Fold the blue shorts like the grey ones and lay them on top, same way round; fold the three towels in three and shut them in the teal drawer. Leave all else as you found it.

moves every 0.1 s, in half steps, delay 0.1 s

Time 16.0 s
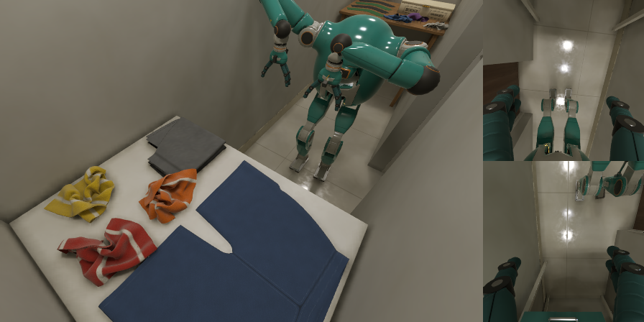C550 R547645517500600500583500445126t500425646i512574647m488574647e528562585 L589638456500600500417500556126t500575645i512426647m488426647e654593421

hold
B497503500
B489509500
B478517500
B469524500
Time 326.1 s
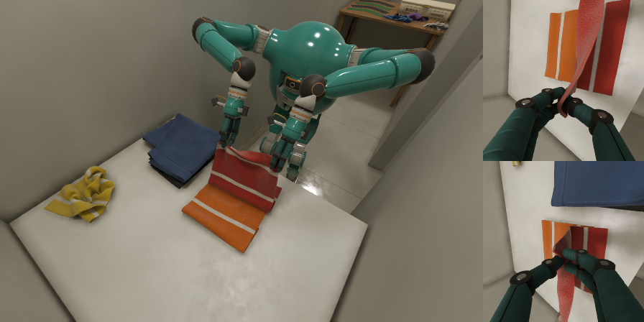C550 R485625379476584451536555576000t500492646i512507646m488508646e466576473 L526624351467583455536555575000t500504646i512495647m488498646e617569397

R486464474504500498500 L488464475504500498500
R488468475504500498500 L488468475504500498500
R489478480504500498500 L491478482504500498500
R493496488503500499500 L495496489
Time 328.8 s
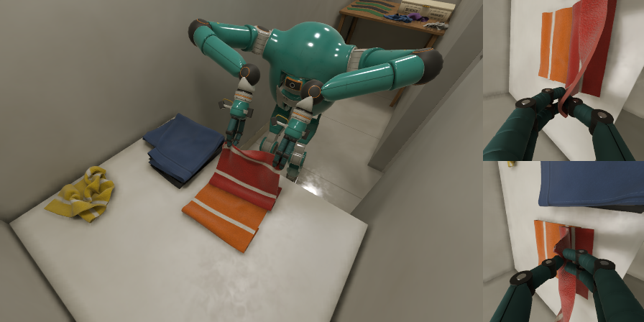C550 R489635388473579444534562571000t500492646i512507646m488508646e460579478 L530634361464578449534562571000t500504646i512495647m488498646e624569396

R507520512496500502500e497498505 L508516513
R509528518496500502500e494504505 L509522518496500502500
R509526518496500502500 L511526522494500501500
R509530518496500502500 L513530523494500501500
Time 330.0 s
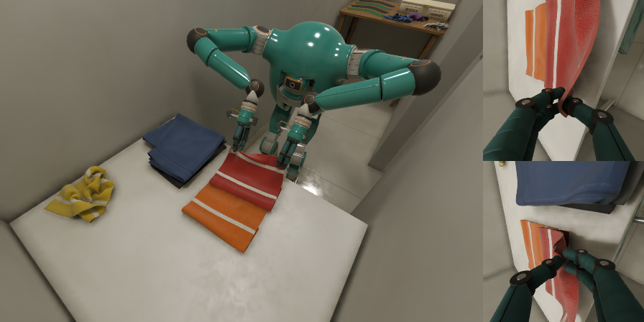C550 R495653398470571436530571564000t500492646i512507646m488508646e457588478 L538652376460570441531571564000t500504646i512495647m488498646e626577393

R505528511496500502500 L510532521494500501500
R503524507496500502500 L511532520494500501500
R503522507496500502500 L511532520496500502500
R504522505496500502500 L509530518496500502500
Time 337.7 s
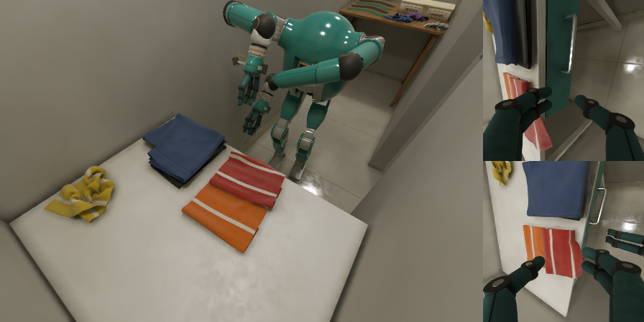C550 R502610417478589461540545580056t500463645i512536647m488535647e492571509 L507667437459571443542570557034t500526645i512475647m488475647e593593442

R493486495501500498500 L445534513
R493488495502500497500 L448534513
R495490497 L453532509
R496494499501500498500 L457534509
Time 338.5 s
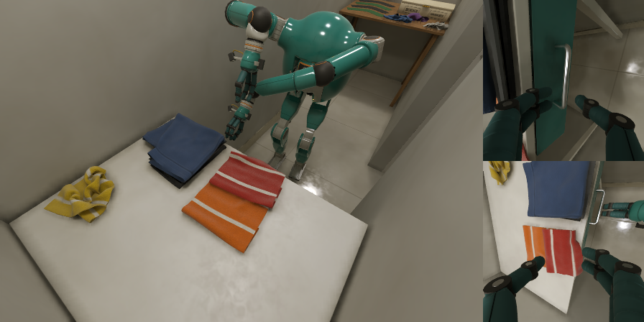C550 R500607417480591462541543581056t500463645i512536647m488535647e494570508 L490679441458571443542571557034t500526645i512475647m488475647e580606455

hold
hold
hold
L495512494t500498500i500502500m500502500
L490524486t500489497i500508498m500508498
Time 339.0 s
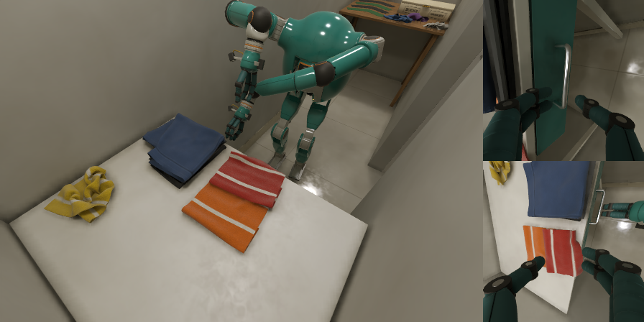C550 R500607417480590462541543581056t500463645i512536647m488535647e494570508 L490679441458571443542571557034t500526645i512475647m488475647e580607455

L488532482t500497500i500502500m500502500
L486532481t500489497i500509498m500509498
L485534480t500503502i500499501m500498501
L483532479i500498501m500498501
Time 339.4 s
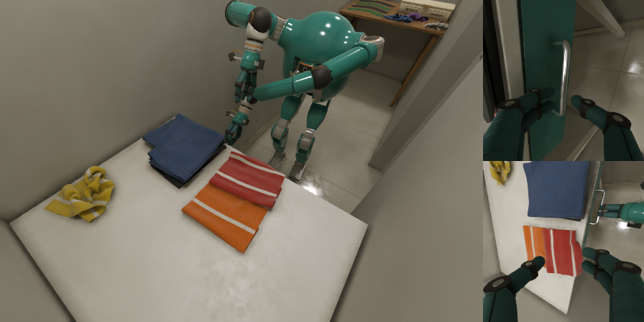C550 R500607417480590462541543581056t500463645i512536647m488535647e494571508 L487686436458571443542571557019t500517644i512481645m488481645e578614459

L486528478t500506502
L486522481
L492514490
hold
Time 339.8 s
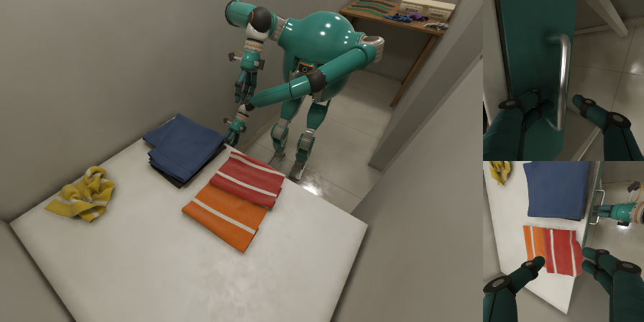C550 R500607417480590462541543581056t500463645i512536647m488535647e494571508 L484692432458571443542571557028t500523646i512478647m488478647e577620463

L500500500
hold
Lt500495500i500504500m500504500
Li500505500m500505500
Lt500495500i500505500m500505500
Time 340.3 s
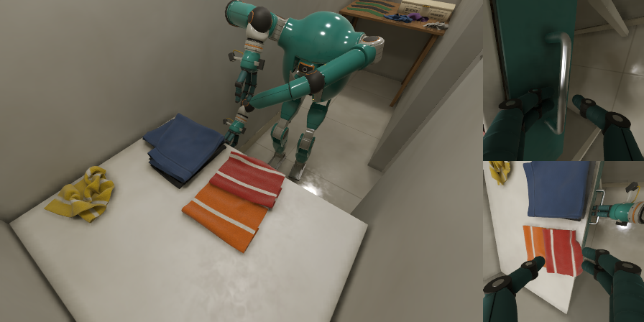C550 R500607417480590462541543581056t500463645i512536647m488535647e494571508 L484692432458571443542571557022t500520646i512481647m488481647e577620463

Lt500495500i500505500m500505500
Lt500495500i500505500m500505500
Lt500495500i500505500m500505500
Lt500495500i500505500m500505500
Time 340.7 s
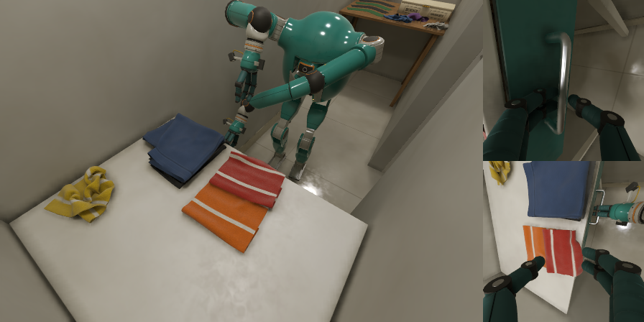C550 R500607417480590462541543581056t500463645i512536647m488535647e494571508 L484692432458571443542571557011t500514646i512486647m488486647e577620463

Lt500495500i500505500m500505500
Lt500495500i500505500m500506500
Lt500495500i500506500m500506500
Lt500499499i500501499m500502499
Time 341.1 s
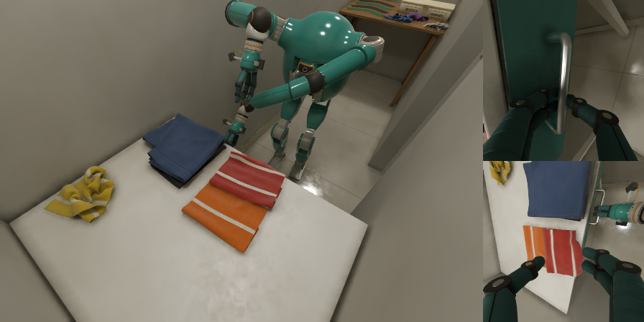C550 R500607416480590462541543581056t500463645i512536647m488535647e494571508 L484692432458571443542571557000t500508646i512491647m488491648e577620463

Lt500490495i500508496m500508496
Lt500481488i500515491m500516491
Lt500475484i500521489m500521488
Li500519490
Lt500479487i500515493m500515492
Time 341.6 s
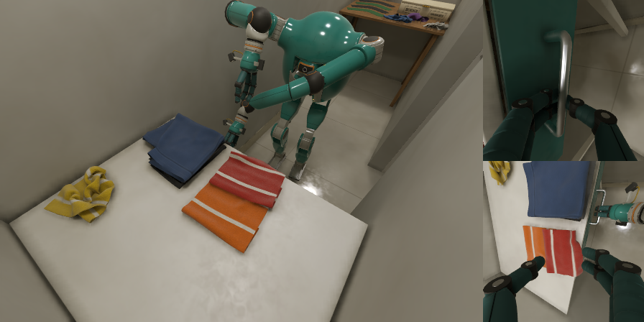C550 R500607416480591462541542581056t500463645i512536647m488535647e494571508 L484693432458571443542570557000t500503643i512497644m488497644e577620463

Li500515492m500515492
L502490504
L504490508
L507490512
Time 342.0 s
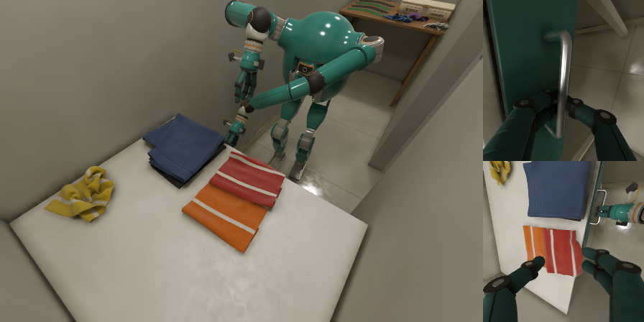C550 R500607416480590462541543581056t500463645i512536647m488535647e494570508 L485693433458571443542570557000t500503643i512498644m488497644e577620463

L509490516
L513490521
L516490523
L518490527
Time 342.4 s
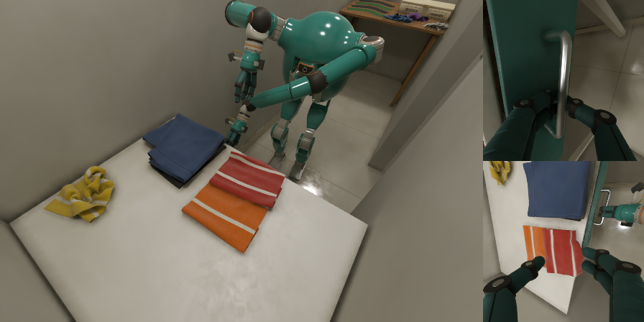C550 R500607416480591462541543581056t500463645i512536647m488535647e494570508 L488693436458571443542570557000t500503643i512498644m488497644e578618460

L520490531
L521490536
L525492539
L525492541
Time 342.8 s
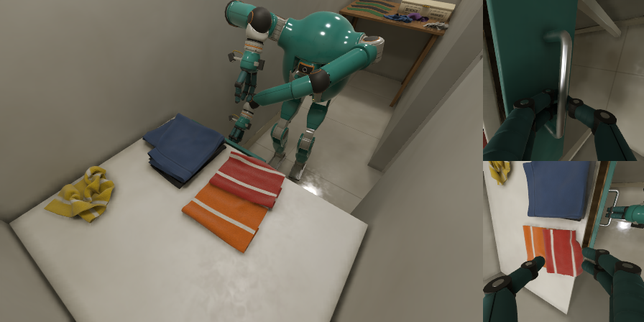C550 R500607416480591462541543581056t500463645i512536647m488535647e494571508 L493693443458571443542571557000t500503643i512498644m488497644e580615457

L525492541
L525492541
L526492544
L526492544
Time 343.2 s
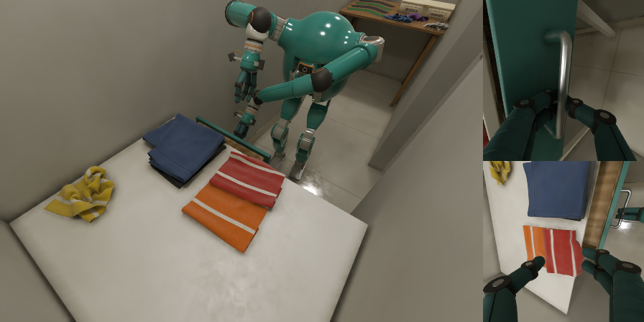C550 R500607416480591462541543581056t500463645i512536647m488535647e494571508 L499693451458571443542571557000t500503642i512498644m488497644e581613455

L524492543
L522492542m500515492
L522492539
L520492535
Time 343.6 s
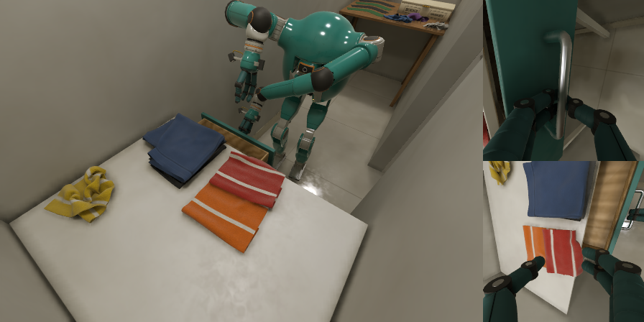C550 R500607416480591462541543581056t500463645i512536647m488535647e494571508 L504693458458571443542571557000t500503642i512498644m488498644e581612455

L514492529
L505492521m500515492
hold
hold
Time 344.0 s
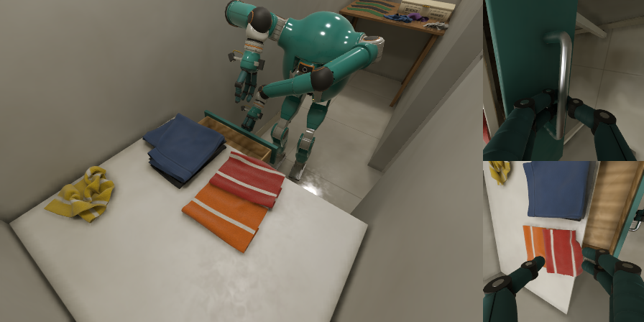C550 R500607416480591462541543581056t500463645i512536647m488535647e494571508 L507693461458571443542571557000t500503642i512498644m488498644e581612455

hold
L500492510
L503492514
L506492519
L512492525
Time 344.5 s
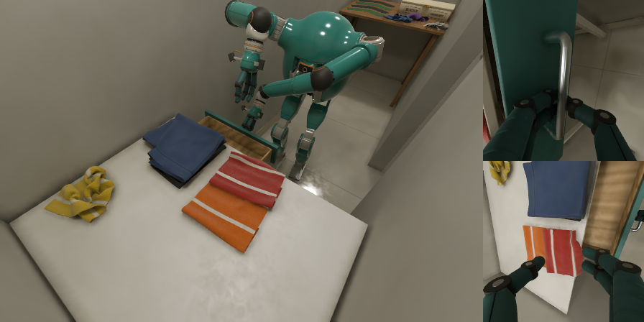C550 R500607416480591462541543581056t500463645i512536647m488535647e494571508 L508693463458571443542570557000t500503642i512498644m488498644e581612455

L516492530
L520492535
L523492540
L525492541
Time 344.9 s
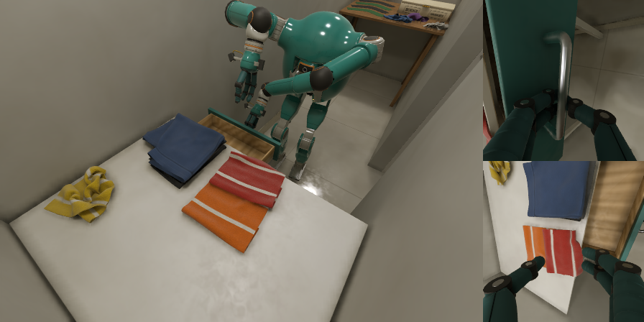C550 R500607416480591462541543581056t500463645i512536647m488535647e494571508 L512693469458571443542571557000t500503642i512498644m488498644e580611456

L526494544
L526494544
L525494541
L523494537t500480487
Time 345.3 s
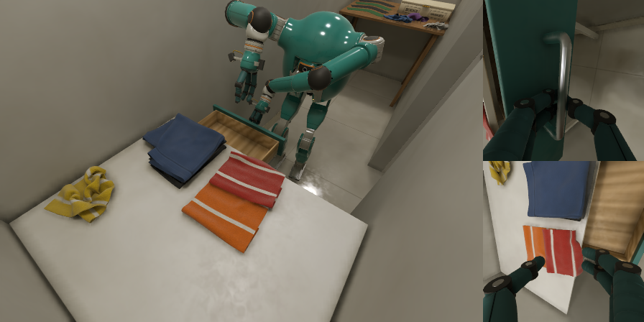C550 R500607416480591462541543581056t500463645i512536647m488535647e494571508 L518693477458571443542571557000t500503642i512498644m488498644e579612457

L518494534
L514494529
L513494523
L510494521
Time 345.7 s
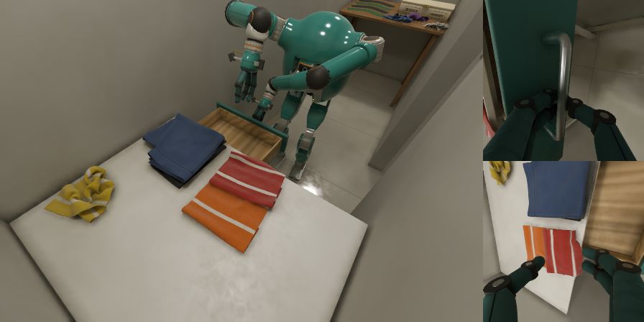C550 R500607416480591462541543581056t500463645i512536647m488535647e494571508 L522693482458571443542571557000t500502642i512498644m488498644e578613459

L506494516
hold
hold
hold
L500500500
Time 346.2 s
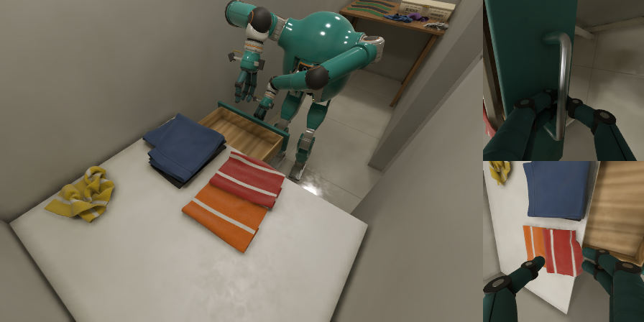C550 R500607416480591462541543581056t500463645i512536647m488535647e494571508 L523693483458571443542571557000t500502642i512498644m488498644e578613459

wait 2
Lm500515492
Lt500490495i500507497m500507497
Lt500503501i500498501m500498501
Lt500512503i500489502m500489502
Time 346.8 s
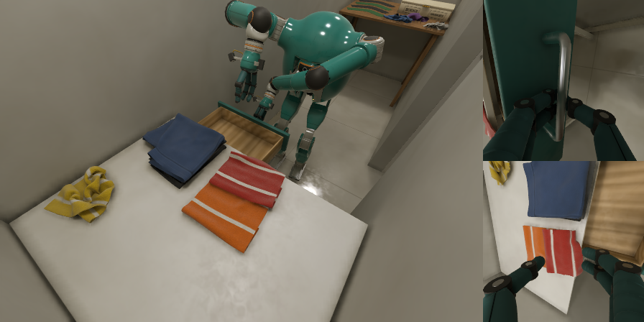C550 R500607417480590462541543581056t500463645i512536647m488535647e494571508 L523693483458571443542571557000t500503643i512497644m488497645e578613459

Lt500519503i500483502m500483502
Lt500517502i500483502m500483502
Lm500489501
hold
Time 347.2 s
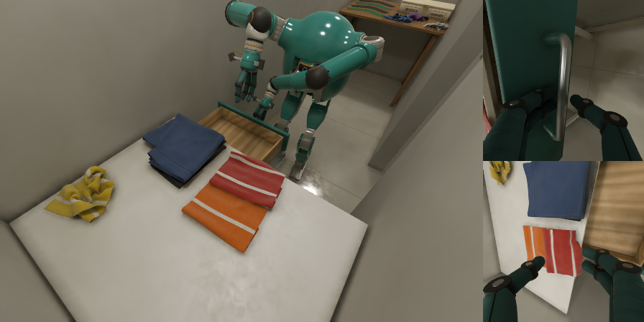C550 R500607417480590462541543581056t500463645i512536647m488535647e494571508 L523693483458571443542571557024t500521645i512480647m488480647e578613459

Lt500502500
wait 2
Rt500505500i500495500m500495500 L511482520t500504500i500495500m500495500
L521464536
Rt500505500i500495500m500495500 L521456534
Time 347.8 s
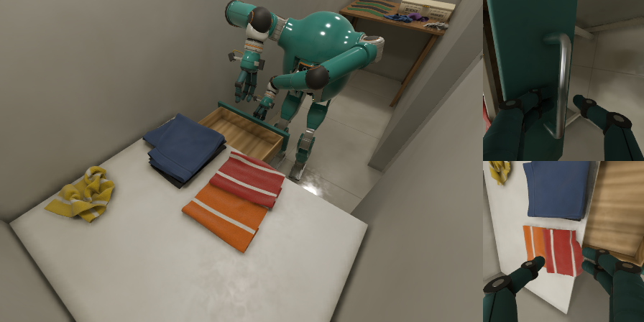C550 R500607416480590462541543581052t500465645i512534647m488534647e494571508 L525690486458571444542571557031t500525646i512476647m488477647e577611460

R500500500503500499500t500505500i500495500m500495500 L518454517501500498500
R501504498t500505500i500495500m500495500 L517450500505498496500
R503506499504500498500t500501500i500499500m500499500 L521444487509496494500
R503510502504500498500t500508499i500494499m500494499 L527438478510496492500
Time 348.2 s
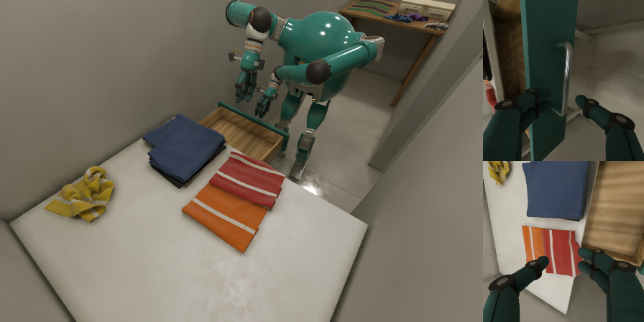C550 R500608416481591464541541581041t500471645i512528647m488528647e495571507 L529680488459573445542568560036t500527646i512474647m488474647e579603457

R505512503504500498500t500502500i500498500m500498500 L534438472510498492500
R508514503504500498500t500507498i500494499m500494499 L538442470510498492500
R508516503504500498500t500498500i500500501m500501500 L539450468511496491500
R508518503507500497500i500501500 L536456462513494492500
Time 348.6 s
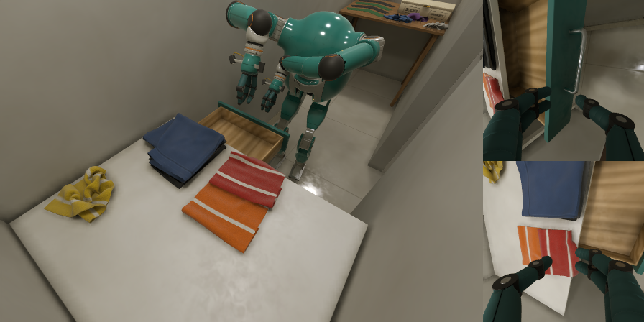C550 R501610417482593467542538583032t500476644i512524646m488524646e495572507 L537667482465579450545561566036t500527646i512474647m488474647e589594446

R508520503508500496500t500497501 L533460455513494492500
R511522502508500496500i500501500 L533462445511496491500
R511524502507498497500 L531464437511496491500
R512526503507498497500 L529464430512494493500
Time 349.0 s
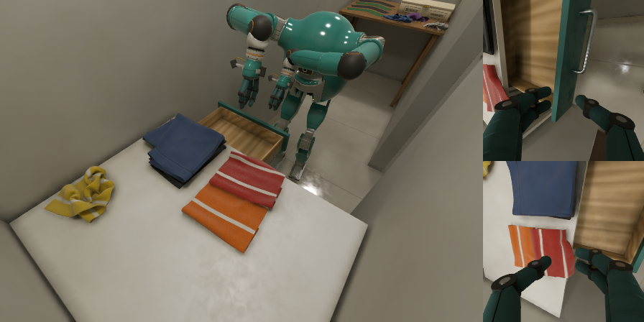C550 R503615418485595472542532585036t500473645i512526646m488526646e496574505 L545658472472586457546551572036t500527646i512474647m488474647e604588436

R514530505508500496500 L525466425512494493500
R514532505508500496500 L524472419513496492500
R514534505508500496500 L520476417513496492500
R515534506506498495500 L518480418513494492500
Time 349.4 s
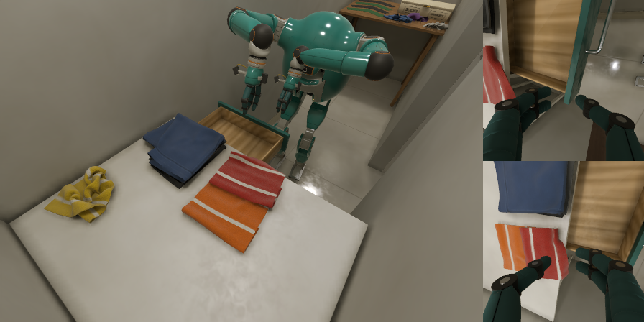C550 R506622419488597477543526587036t500473645i512526646m488526646e496577503 L550651455478591465546541579036t500527646i512474647m488474647e622585428

R514534507505498496500 L513484421512494493500
R513536506508500496500 L510490425510496492500
R514538505508500496500 L508496428511496491500
R514540505508500496500 L503498432512496493500
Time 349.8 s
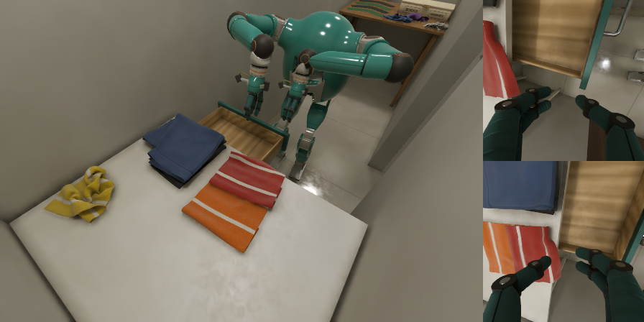C550 R510629420491598482543520588036t500473645i512526646m488526646e496581502 L554649438485595473545531584036t500527646i512474647m488474647e632585426

R512542508511500495500 L500498432512496493500
R512540508511498495500 L497502433512498493500
R513542506508498496500 L495504433512498493500
R513544506508500496500 L492504437511498495500
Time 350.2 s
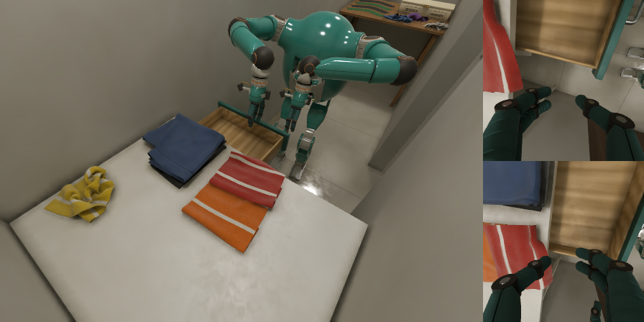C550 R513639422494599489543512590036t500473645i512526646m488526646e497586500 L554649423491598482544520587036t500527646i512474647m488474647e633588425

R512544508508500496500 L491504438511498495500
R510542507508500496500 L491506443509498494500
R511536505507500497500 L489508449508498496500
R507522505504500498500 L493506468504498498500
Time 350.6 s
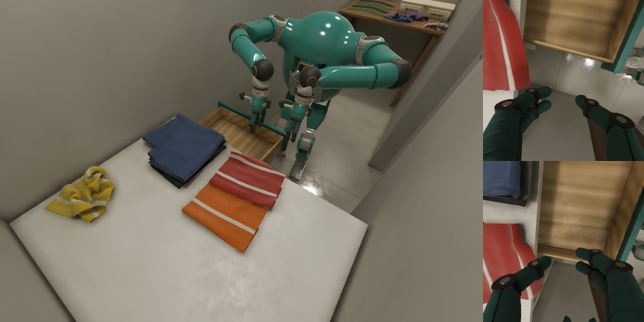C550 R515648424497600495543506590036t500473645i512526646m488526646e498591498 L552650410495599490544511589036t500527646i512474647m488474647e628591426

R502506501
hold
hold
B501500500
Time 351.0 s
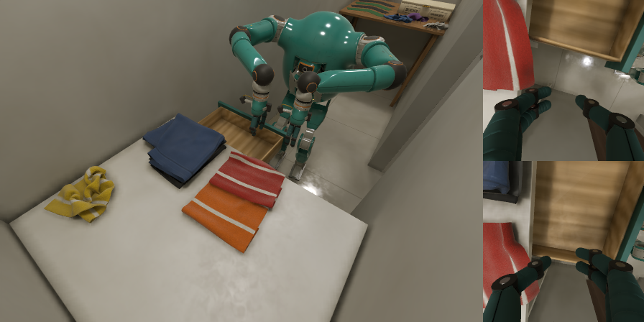C550 R516650424498600496543504590036t500473645i512526646m488526646e498591498 L551651407496600491543510590036t500527646i512474647m488474647e628591426

B508500501
B522499502
B537498503
B548497504
